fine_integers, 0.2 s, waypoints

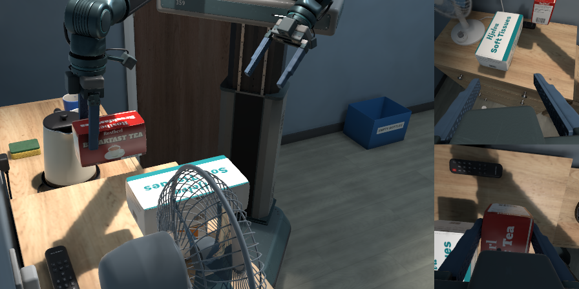R 902 -109 261, 6 -7 -100, -70 -71 0, 65. L 634 190 338, 68 -30 -67, -41 -91 0, 80. Camera 1618 374 751, -82 -24 -52, -31 95 5
90208,-10875,26125,28726,-11725,1311,6520,63365,19034,33838,26716,-5696,11792,8000

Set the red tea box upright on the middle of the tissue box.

90194,-8971,26117,28705,-11786,1292,6306,63354,19033,33843,26716,-5707,11790,8000
